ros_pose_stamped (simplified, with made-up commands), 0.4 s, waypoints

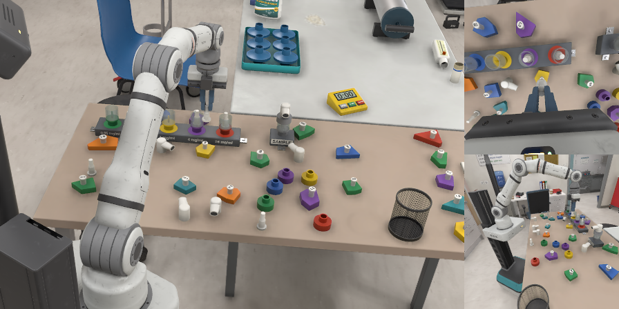R 672 171 160, 0 0 -100, 48 -88 1, 11. Base. Camera -646 -695 1109, 70 41 -58, 54 -84 5
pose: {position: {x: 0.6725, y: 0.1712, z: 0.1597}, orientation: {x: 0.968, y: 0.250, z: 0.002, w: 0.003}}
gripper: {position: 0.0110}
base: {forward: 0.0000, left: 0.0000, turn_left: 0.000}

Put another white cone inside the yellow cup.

pose: {position: {x: 0.6665, y: 0.3040, z: 0.1540}, orientation: {x: 0.968, y: 0.250, z: 0.002, w: 0.000}}
gripper: {position: 0.0000}
base: {forward: -0.0002, left: 0.0000, turn_left: 0.000}
